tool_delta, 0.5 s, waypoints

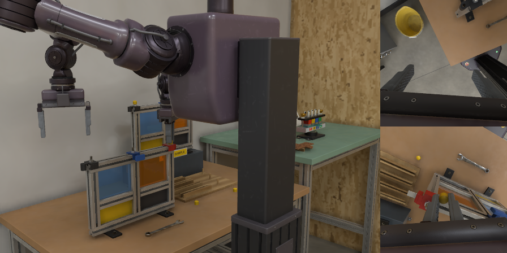R -76 332 1495, 0 100 0, -26 0 -96, 17. L -352 229 1131, 0 100 0, 97 0 26, 110. Base. Camera 1344, 0 19 98, 100 1 0

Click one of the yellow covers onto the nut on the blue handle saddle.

R404583485500500500484 L500500500500500500500 B500500500
